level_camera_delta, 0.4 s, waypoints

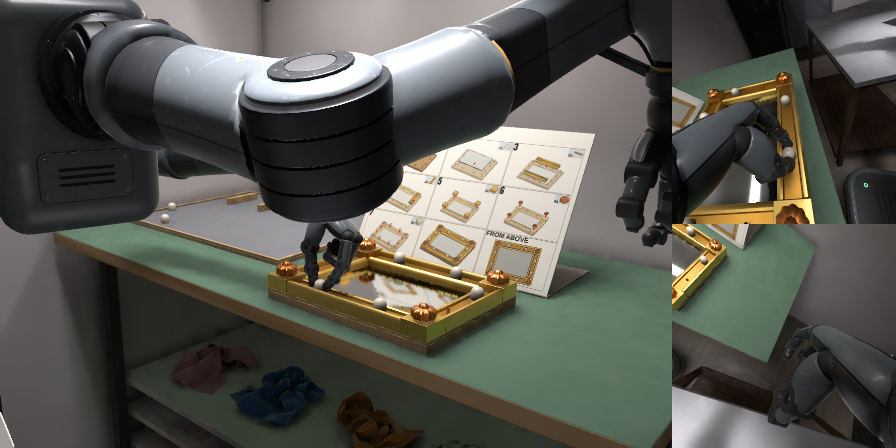R 289 164 591, -34 90 -26, 71 43 56, 28, tips 17 16 108, 27 77 109, 6 44 74, -13 40 66. L -18 343 987, -22 94 -27, -90 -9 43, 4, tips 16 -32 123, 25 -59 124, 6 -45 63, -14 -43 56. Base. Camera 393, 0 25 97, 100 -1 0

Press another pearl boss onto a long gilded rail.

R501500500500500500501t501499500i500500500m500500499r500500500 L500490500500500500504t499503500i500497500m500500500r500500500
